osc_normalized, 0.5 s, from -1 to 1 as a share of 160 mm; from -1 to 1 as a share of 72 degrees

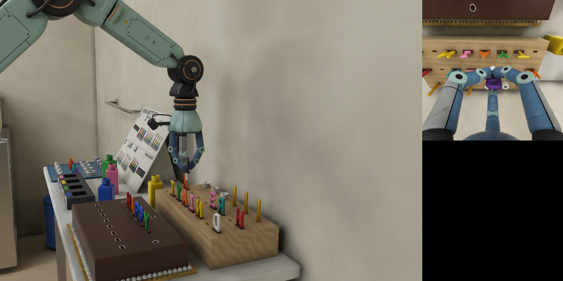R 562 54 181, 1 0 -100, 49 87 0, 6, tips 0 -11 145, 9 4 145, -11 7 146. Base. Camera 175 -924 433, 42 89 -17, 91 -42 2

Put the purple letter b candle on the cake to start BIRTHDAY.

[-0.684, 0.300, -0.027, -0.001, -0.004, 0.000, 1.00, 0.000, 0.000, 0.000, 0.000, 0.000, 0.000, 0.000, 0.000, 0.000, 0.000, 0.000, 0.000]
